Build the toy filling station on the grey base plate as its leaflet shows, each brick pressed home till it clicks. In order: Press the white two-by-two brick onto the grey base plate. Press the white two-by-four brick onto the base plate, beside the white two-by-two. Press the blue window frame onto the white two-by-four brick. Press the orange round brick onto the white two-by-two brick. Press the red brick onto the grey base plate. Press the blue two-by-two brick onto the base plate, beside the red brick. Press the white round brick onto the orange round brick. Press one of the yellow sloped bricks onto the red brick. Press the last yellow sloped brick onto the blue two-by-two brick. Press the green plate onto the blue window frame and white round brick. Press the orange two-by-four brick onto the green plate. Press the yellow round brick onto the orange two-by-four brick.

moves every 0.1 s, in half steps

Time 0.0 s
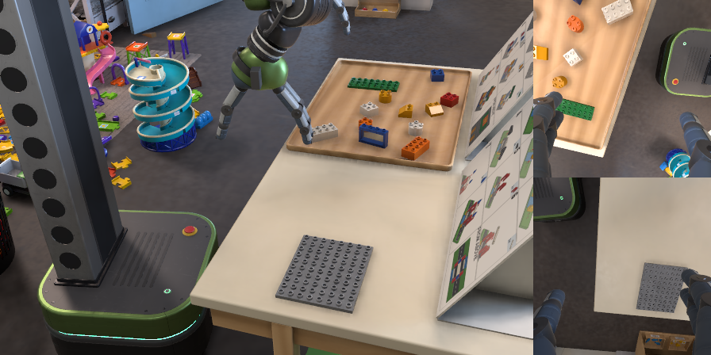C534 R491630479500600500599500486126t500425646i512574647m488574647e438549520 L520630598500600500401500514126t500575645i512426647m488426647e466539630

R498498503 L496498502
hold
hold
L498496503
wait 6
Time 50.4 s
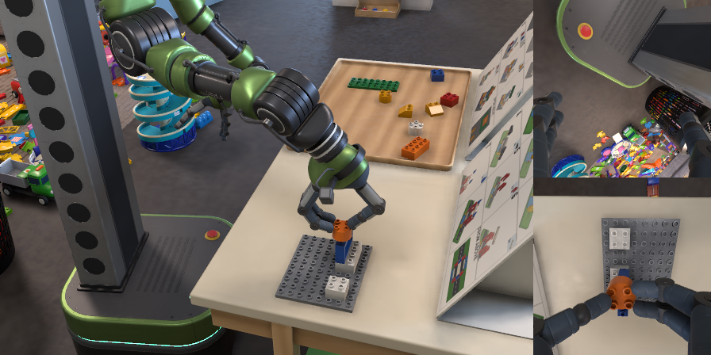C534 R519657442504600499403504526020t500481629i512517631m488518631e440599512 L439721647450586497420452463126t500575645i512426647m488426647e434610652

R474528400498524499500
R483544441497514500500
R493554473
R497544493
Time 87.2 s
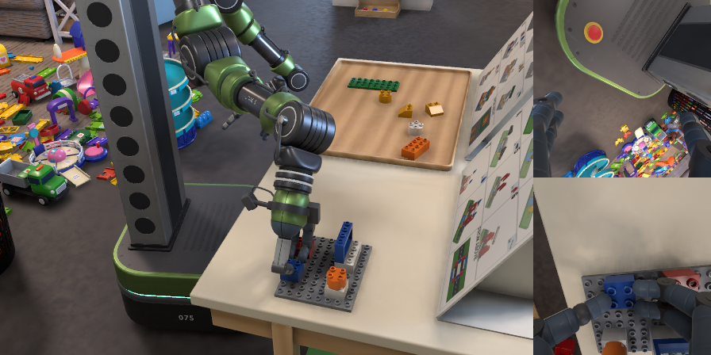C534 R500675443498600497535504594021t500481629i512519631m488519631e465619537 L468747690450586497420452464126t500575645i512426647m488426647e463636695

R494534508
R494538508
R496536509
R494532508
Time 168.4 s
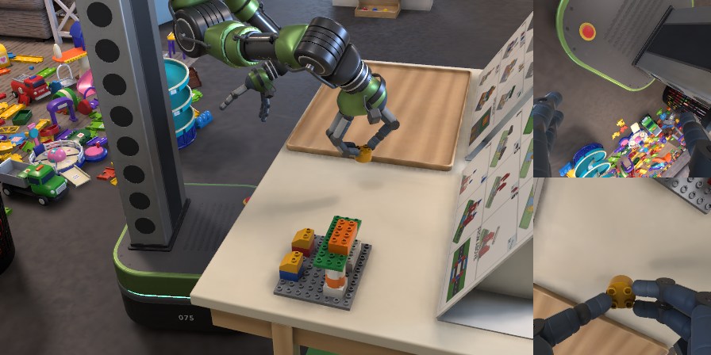C534 R535655496503600501402503479020t500481629i512518631m488517631e460612559 L468730689450586497420452463126t500575645i512426647m488426647e462618695

R452480342498550499500
R452480342498550499500
R453480343498550499500
R453482343498550499500
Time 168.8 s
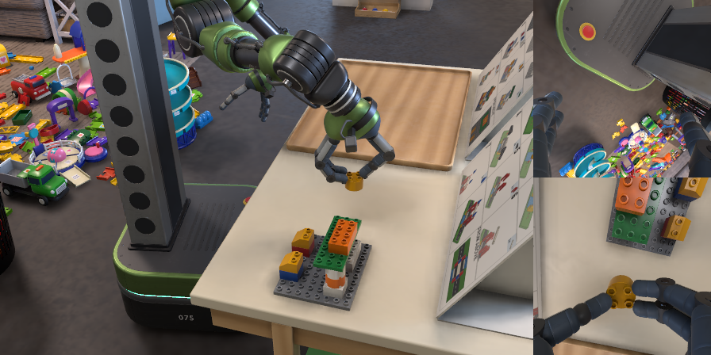C534 R527652470504600500400504508020t500481629i512518631m488517631e462607546 L468730689450586497420452463126t500575645i512426647m488426647e462618695

R455484347498550499500
R458488363497544498500
R465492391497536498500
R477498429497524500500
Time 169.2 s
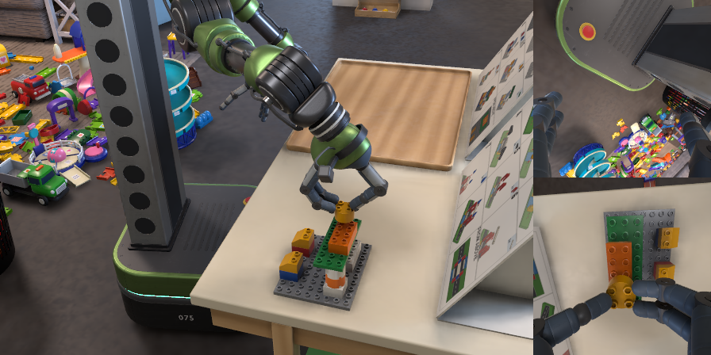C534 R521651448505600499405505532020t500481629i512518631m488517631e464599533 L468730689449586497420452463126t500575645i512426647m488426647e462618695

R487504463
R495506486
R497504498498502499500
hold
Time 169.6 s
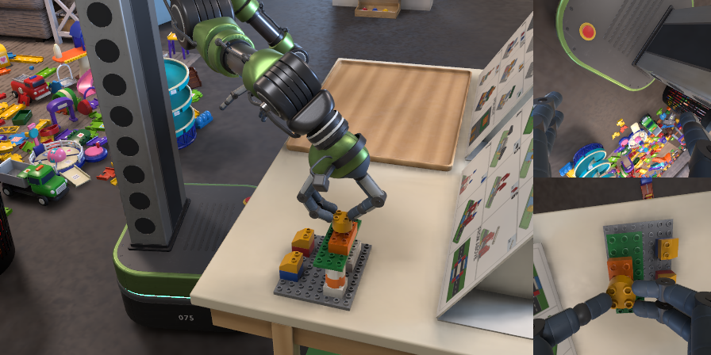C534 R520652445504600498406505535020t500481629i512518631m488517631e464597530 L468730689449586497420452463126t500575645i512426647m488426647e462618695

hold
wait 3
R499498504
hold
R499498504
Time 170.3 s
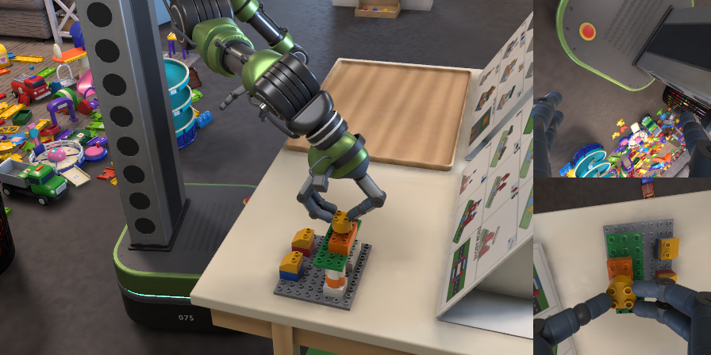C534 R520652445505600498407505535020t500481629i512518631m488517631e464597530 L468730689449586497420452463126t500575645i512426647m488426647e462618695

R499496504
hold
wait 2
R499502502500498500500
R500506500498498499500
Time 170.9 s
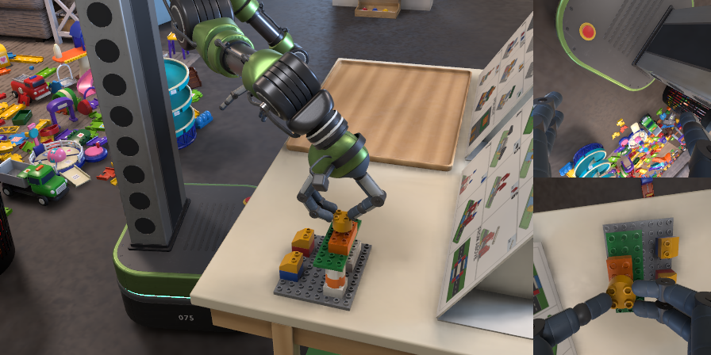C534 R520652445505600498406505535020t500481629i512518631m488517631e464597531 L468730689449586497420452463126t500575645i512426647m488426647e462618695

R500508500498498499500
hold
hold
hold
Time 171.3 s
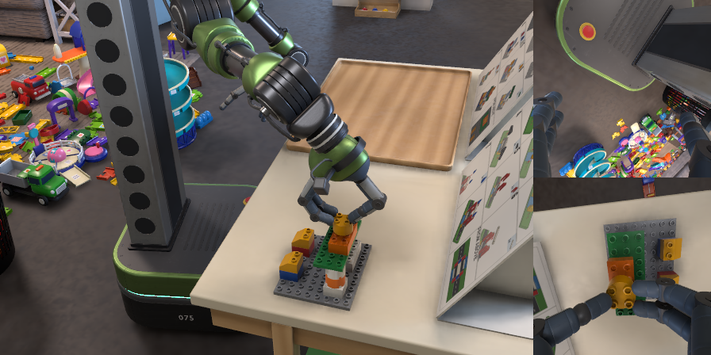C534 R520653445505600498406506534020t500481629i512518631m488517631e464597530 L468730689449586497420452463126t500575645i512426647m488426647e462618695

hold
R499500504
R499502504498500499500
R499506504
R499508502
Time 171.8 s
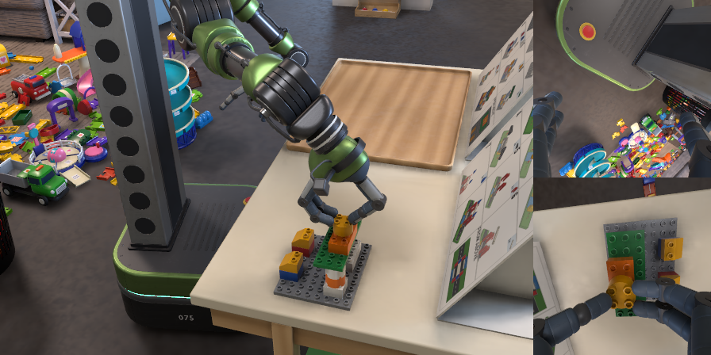C534 R520654445505600497406506534020t500481629i512518631m488518630e464598531 L468730689450586497420452463126t500575645i512426647m488426647e462618695

R498516503
R496526505
R495534506
R494536508
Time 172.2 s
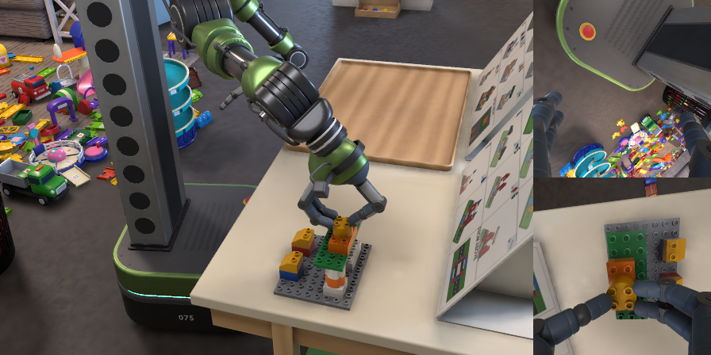C534 R521655445506600496406507534020t500482628i512519630m488518630e464597531 L468730690450586497420452464126t500575645i512426647m488426647e463618695

R494536508
R494532508
R495518506
R496504505
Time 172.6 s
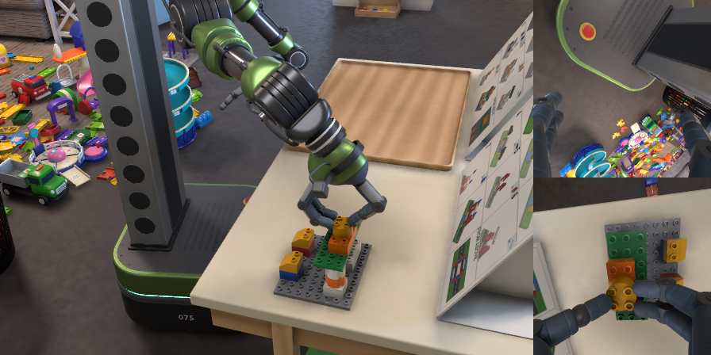C534 R521656445507600496406508534020t500481627i512519630m488518630e464598531 L468730690450586497420452464126t500575645i512426647m488426647e463618695

R498500503
R498498503
hold
hold
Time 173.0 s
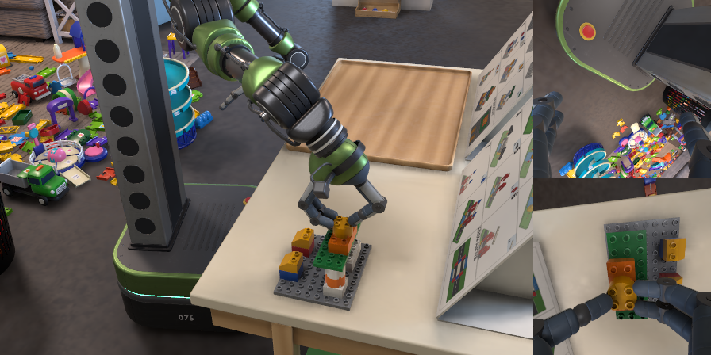C534 R521655445506600497406507534020t500482628i512519631m488518631e464598531 L468730689450586497420452463126t500575645i512426647m488426647e462618695

hold
R498498503t500505498i500495498m500495498
Rt500499500i500499500m500499500
R498496503t500498500i500502500m500502500
R498494503t500497500i500503500m500503500
R499486502t500496500i500505500m500505500
R499476502t500491501i500508500m500509500
